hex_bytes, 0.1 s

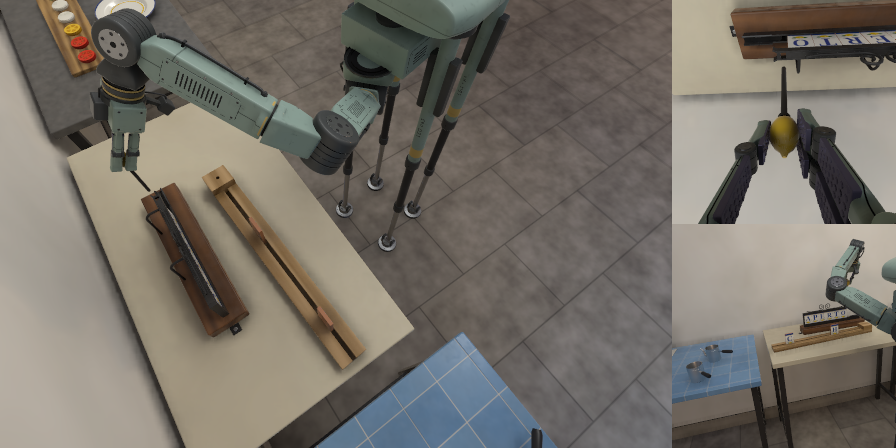R -430 563 431, -43 86 -27, 52 0 -85, 27. Base. Camera 864, 0 90 45, 100 0 0

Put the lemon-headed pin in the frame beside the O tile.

8127FB820800800800FF1800800800
